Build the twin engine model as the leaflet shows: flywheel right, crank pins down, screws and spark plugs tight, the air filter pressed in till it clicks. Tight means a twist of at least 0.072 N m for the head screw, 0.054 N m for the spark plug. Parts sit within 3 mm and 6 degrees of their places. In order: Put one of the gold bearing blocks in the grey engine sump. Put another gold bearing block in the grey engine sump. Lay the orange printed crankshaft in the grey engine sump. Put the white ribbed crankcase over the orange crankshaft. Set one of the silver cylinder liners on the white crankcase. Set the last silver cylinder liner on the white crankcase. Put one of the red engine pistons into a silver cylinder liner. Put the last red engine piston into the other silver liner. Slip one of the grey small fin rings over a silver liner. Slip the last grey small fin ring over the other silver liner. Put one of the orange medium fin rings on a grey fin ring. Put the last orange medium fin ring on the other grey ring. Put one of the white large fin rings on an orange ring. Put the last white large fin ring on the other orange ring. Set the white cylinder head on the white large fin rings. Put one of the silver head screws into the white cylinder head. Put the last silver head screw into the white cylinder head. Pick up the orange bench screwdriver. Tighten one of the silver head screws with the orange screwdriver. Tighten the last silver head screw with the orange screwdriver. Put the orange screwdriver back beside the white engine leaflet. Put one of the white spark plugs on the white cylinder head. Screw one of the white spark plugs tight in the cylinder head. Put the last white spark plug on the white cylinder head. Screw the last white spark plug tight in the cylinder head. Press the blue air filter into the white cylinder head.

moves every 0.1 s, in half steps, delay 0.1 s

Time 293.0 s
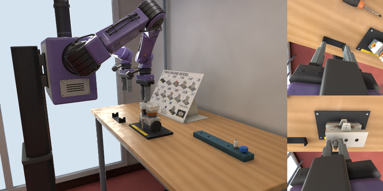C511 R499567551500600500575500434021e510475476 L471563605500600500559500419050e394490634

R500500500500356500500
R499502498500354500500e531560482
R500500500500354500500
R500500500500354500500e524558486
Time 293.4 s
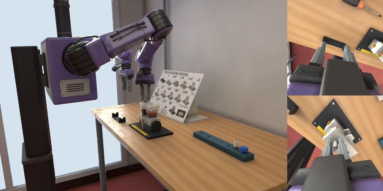C511 R499567551500600500597500524021e515484473 L471563605500600500559500419050e394490634

R500500500500354500500
R500502500500354500500e517556490
R500502500500354500500
R500500500500354500500e513556490
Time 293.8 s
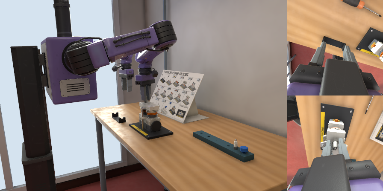C511 R499567551500600500555500584021e518493471 L471563605500600500559500419050e394490634

R500500500500354500500
R500500500500354500500e508550493
R500500500500354500500e506548494
R500500500500354500500
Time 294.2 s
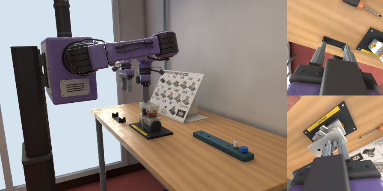C511 R499567551500600500473500596021e520502470 L471564605500600500559500419050e394490634

R500500500500354500500e505550497
R499500498500354500500
R499500498500354500500e500556496 L500500500
R500500500500354500500
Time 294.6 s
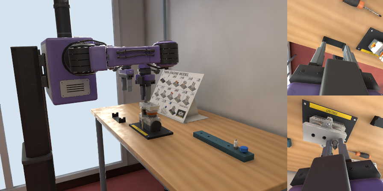C511 R499567551500600500410500543021e520510470 L471563605500600500559500419050e394490634

R500502500498354501500e496554500
R500502500498362501500
R500500500500402500500
R500500500500448500500
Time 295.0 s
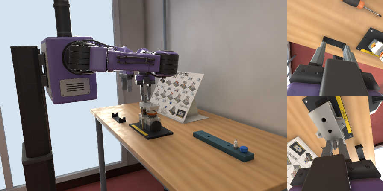C511 R499567551500600499407500462021e519518470 L471563605500600500559500419050e394489634

R500500500500482500500
hold
hold
hold
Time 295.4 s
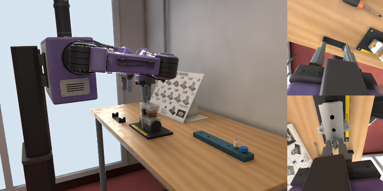C511 R499567551500600499414500449021e519518470 L471563605500600500559500419050e394489634

R500500500500504500480
R499500498500516500500
R499500498500554500500e502488496
R500500500500598500500
R500500500500630500500e504460500
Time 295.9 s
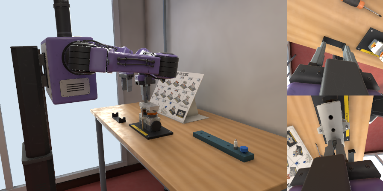C511 R499567551500600499404500473011e519516470 L471563605500600500559500419050e394489634

R499500498500642500500
R499500498500646500500e503454501
R499500498500646500500
R499500498499646498500e499458503
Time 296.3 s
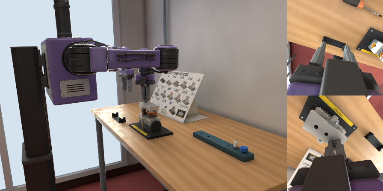C511 R500567551499600500416500554011e520508470 L471563605500600500559500419050e394490634

R499500498499646498500
R497500499499646498500e496454505
R497500499499646498500
R497500499499646498500e492454507
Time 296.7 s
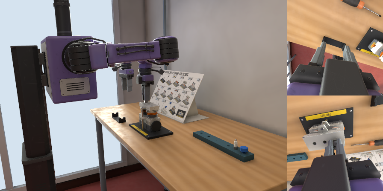C511 R500567551499600500485500599011e519500470 L471564605499600500559501419050e394489634

R497500499499646498500
R498500501499646498500e487448510
R498500501499646498500
R498500501499646498500e483448514
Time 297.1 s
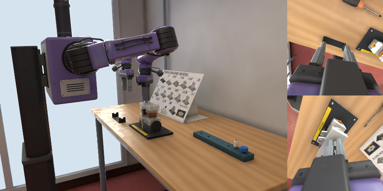C511 R500567551500600500556500583011e518491471 L471563605500600500558501419050e394490634

R498500501499646498500
R498500501499646498500e479452516
R499500503500646500500
R499500503500646500500
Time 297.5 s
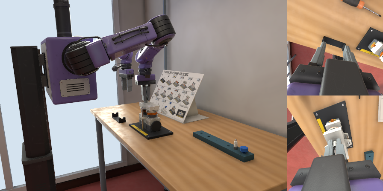C511 R499567551500600500600500501011e514482473 L471563605500600500559501419050e394490634

R499500503500646500500e466444522
R499500503498646501500
R499500503498646501500e463450524
R499500503500646500500
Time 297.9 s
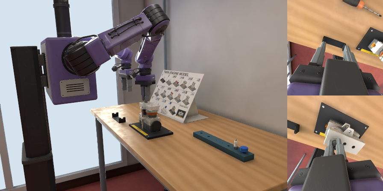C511 R499567551500600500566500425011e508473477 L471563605500600500559501419050e394490634

R499500503499646498500e454452529
R501500502499646498500
R501500502500646500500
R501500502500646500500e443456533
